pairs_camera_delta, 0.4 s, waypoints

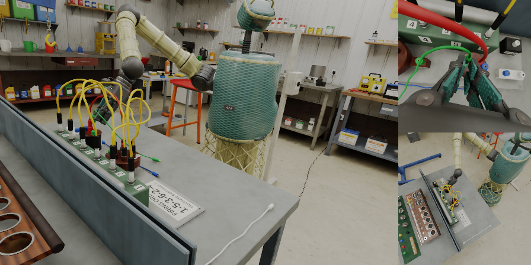R -381 -58 981, -52 85 -9, -64 -32 70, 10. Base. Camera 467, 11 -93 -34

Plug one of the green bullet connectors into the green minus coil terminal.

position x=-1 y=+19 z=+8 grip=-4
